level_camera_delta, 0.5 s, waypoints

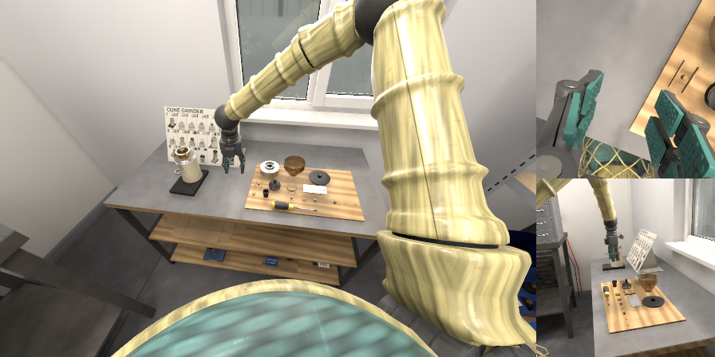R -146 514 593, -2 100 1, 100 2 1, 55. Camera 665, 0 70 71, 100 0 0

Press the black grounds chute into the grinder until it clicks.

R633566457499517499495
